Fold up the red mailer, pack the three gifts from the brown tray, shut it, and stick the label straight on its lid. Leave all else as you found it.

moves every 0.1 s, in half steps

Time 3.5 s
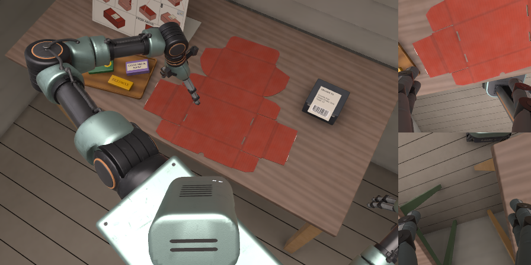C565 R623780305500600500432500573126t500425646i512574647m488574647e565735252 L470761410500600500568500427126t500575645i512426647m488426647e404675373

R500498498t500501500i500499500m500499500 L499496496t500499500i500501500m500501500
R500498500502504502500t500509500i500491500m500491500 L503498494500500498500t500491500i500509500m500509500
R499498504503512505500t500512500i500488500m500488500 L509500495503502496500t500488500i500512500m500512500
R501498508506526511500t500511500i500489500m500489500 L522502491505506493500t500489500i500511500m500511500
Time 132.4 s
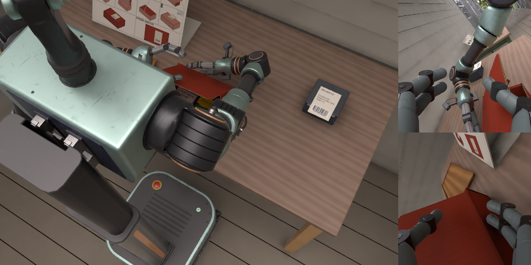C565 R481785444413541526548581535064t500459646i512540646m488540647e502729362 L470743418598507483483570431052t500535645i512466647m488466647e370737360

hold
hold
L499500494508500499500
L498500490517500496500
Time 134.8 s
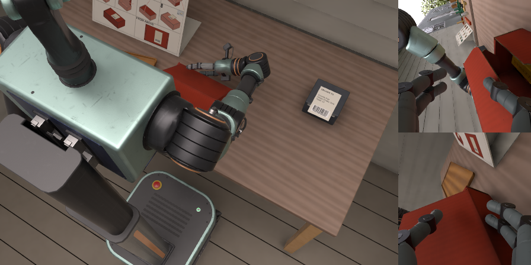C565 R481785443413541526548580535063t500459646i512540646m488539647e502729362 L465768402599507487498593537053t500536645i512466647m488466647e369731347

Rm500495499 L503536507t500503500
L503528507t500503500
L502516502
Rm500496499 L500506500
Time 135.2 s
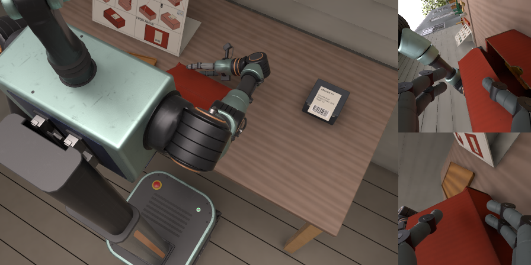C565 R481786443413541526548580535063t500459646i512540646m488539647e502729362 L465773403599506487499593537052t500535645i512466647m488466647e371733350

Rm500496500 Lt500504501
Rm500497500
L500498500500500502500t500508501i500496500m500496500
L500496502493500505500t500512501i500493500m500493500
L499494506487502508500t500513500i500494500m500494500
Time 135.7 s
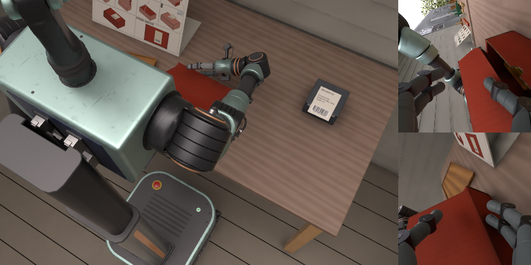C565 R481785443413541526548580535064t500459646i512540646m488539647e502729362 L465772404599508487497594534059t500538646i512462647m488462647e371733350

L500492510476502511500t500512500
Rm500497499 L502490512470502514500t500510500
L502492512467498517500t500508500
L504496513467496519500
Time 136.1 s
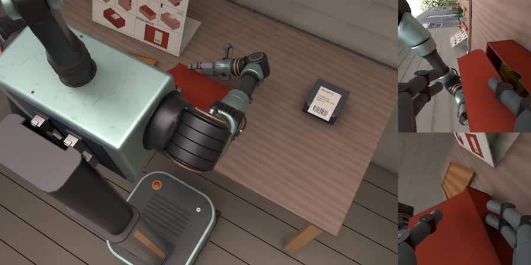C565 R481785443413541526548580535064t500459646i512540646m488539646e502729362 L466771406597516484487598514068t500545646i512460647m488460647e370734352

Rm500498500 L506498511466492521500
L508498511468492522500t500503500
L506500511469492520500
Rm500498500 L506500511469492520500t500501500
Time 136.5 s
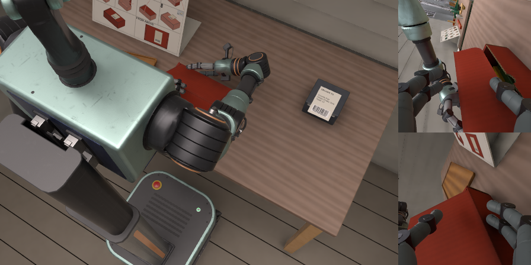C565 R481785443412541526548580535064t500459646i512540646m488540646e502729362 L467771408595525484474596493069t500546646i512460647m488460647e372734352

L507502509469490520500t500500499
L507502509471488520500t500499500
L507504509472486522500t500499500
L507504509472486522500t500499500
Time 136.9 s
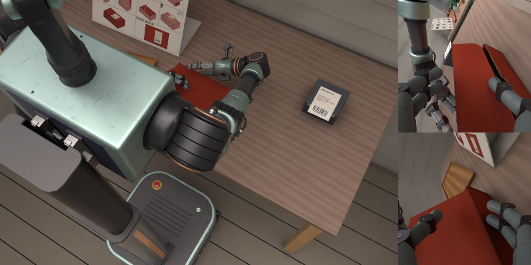C565 R481785443412541526548580535064t500459646i512540646m488540646e502729362 L468772410592536485461587470067t500544645i512460647m488460647e375735352

L507504509472486522500t500499500
L505504509472486522500t500498500
L503504509472486522500
L503506509473486520500
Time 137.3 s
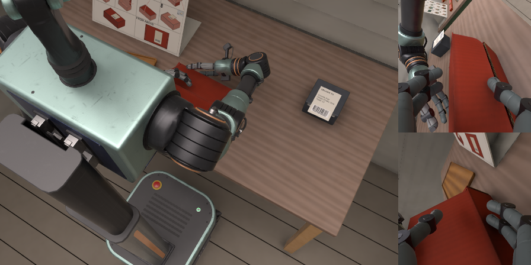C565 R481785443412541526548580535064t500459646i512540646m488540646e502729362 L469774412587548486452571449066t500543645i512460647m488460647e380735352

L501506508471484516500t500499500
Rm500498500 L499508508470480512500
L497508508469480507500
Rm500499500 L497508508469480507500
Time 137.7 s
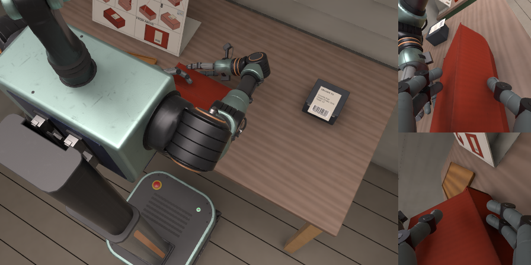C565 R481785443412541526548580535064t500459646i512540646m488540646e502729362 L469776415584553485455551427065t500542645i512460647m488460647e382736354

L497508508469480507500
L497510508471480508500
L499510510475484506500
L500508510481486503500t500499501
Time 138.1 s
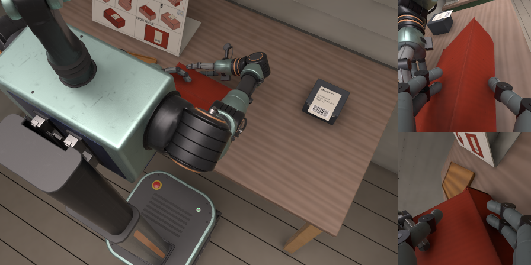C565 R481785443413541526548580535064t500459646i512540646m488541647e502729362 L469777417583554485463532413068t500544645i512460647m488459647e381737356

L502510512488490502500
L504514513491494503500t500497500i500501500
L506518511t500492500i500504500m500504500
L505522509500498500500t500485499i500509499m500508500
